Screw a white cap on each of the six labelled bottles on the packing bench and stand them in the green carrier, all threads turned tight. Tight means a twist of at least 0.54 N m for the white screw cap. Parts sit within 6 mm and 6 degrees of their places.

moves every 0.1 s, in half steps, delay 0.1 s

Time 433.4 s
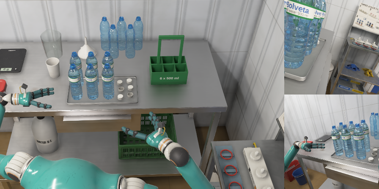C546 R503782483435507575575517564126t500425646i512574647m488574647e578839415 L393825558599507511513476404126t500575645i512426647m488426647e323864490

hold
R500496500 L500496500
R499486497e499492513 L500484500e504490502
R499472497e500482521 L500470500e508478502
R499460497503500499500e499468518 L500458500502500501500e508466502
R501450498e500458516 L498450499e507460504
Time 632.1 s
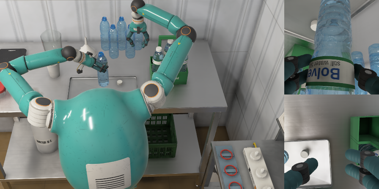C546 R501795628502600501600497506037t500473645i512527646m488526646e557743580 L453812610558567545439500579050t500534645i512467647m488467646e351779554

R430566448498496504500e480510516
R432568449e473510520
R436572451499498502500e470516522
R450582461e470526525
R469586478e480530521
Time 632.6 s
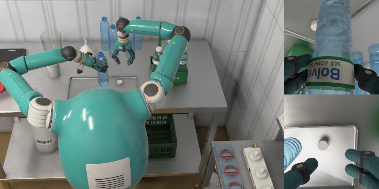C546 R483814614501600500600499508037t500473645i512527646m488526646e551746585 L453812610558567545439500579050t500534645i512467647m488467646e351779554

R487580491499498502500e489534517
R496556498e497524510
R500532500
hold
hold
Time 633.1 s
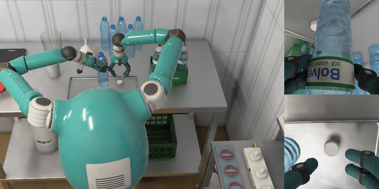C546 R479832610500600500600500509037t500473645i512527646m488526646e547753589 L453812610558567545439500579050t500534645i512467647m488467646e351779554

hold
R500500500
hold
R499504502
R499518502
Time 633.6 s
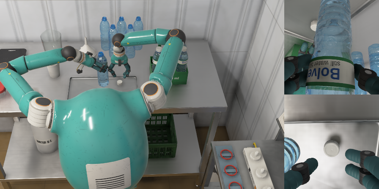C546 R479832610500600500600500509037t500473645i512527646m488526646e547753589 L453812610558567545439500579050t500534645i512467647m488467646e351779554

R499534502
R499548502
R499550502t500499500
R499540502
R500526500 L500502500
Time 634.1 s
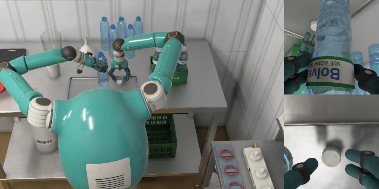C546 R479842611500600500600500509037t500473645i512527646m488526646e546758591 L453812610558567545439500579050t500534645i512467647m488467646e351779554

R498512499
hold
hold
R500500500t500505500i500496500m500495500
hold
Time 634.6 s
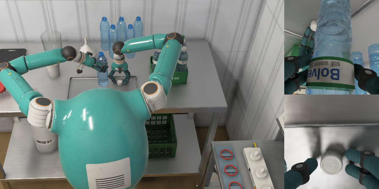C546 R479845611500600500600500509037t500472645i512527646m488526646e546760592 L453812610558568545439500579050t500534645i512467647m488467646e351779554

R500502500t500505500i500496500m500495500
Rt500505500i500496500m500495500
Ri500496500
Rt500501500i500501500m500499500
Rt500506498i500497499m500495499
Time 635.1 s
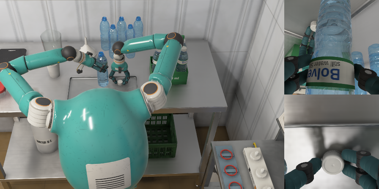C546 R479845611500600500600500509026t500478646i512521646m488521647e546760592 L453812610558568545439500579050t500534645i512467647m488467646e351779554

Rt500511496i500493498m500491497
Rt500514495i500490497m500489496
Rt500512495m500489496
Rt500513495i500490497m500488496
hold
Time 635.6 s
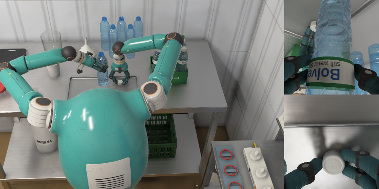C546 R479845611500600500600500509023t500481645i512520646m488520646e546760592 L453812610558568545439500579050t500534645i512467647m488467646e351779554

R500496500
R500480500
R499458502500494500500
R500432500500470500500
R500412500500444500500e511458483
R500398500500426500500e510456482
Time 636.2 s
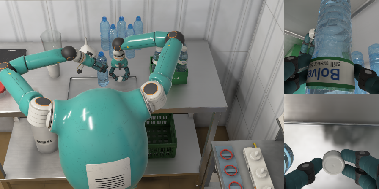C546 R478836611500600500598500519023t500481645i512520646m488520646e547756590 L453812610558568545439500579050t500534645i512467647m488467646e351779554

R500394500500416500500e510462482
R500394500500412500500e507466483
R500392500500412500500
R498394499500410500500
R494396499500408500500
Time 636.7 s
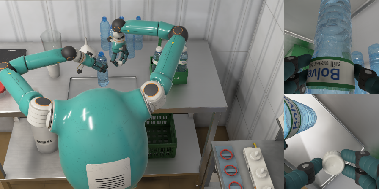C546 R479807611500600500558500582023t500481645i512520646m488520646e549746586 L453812610558568545439500579050t500534645i512467647m488467646e351779553

R485400499501404498500
R471410498501400498500e464476503
R456426497500398500500e450478507
R443442496500398500500e439486512
R430460494502402501500e430494516
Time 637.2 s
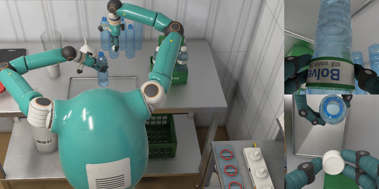C546 R473782610500600500470500595023t500481645i512520646m488520646e542740586 L453812610558568545439500579050t500534645i512467647m488467646e351779554

R426482494500414500500e428500515
R438494496500438500500
R458498497502460501500
R480504498500480500500
hold
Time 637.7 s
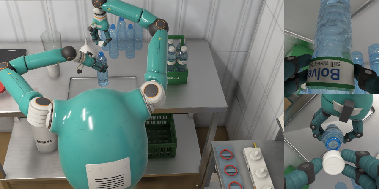C546 R456776609500600500416500555023t500481645i512520646m488520646e525739589 L453812610558568545439500579050t500534645i512467647m488467646e351779554

Lt500479495i500518495
R500500500
R500502500
R501512498502500501500
R501524498
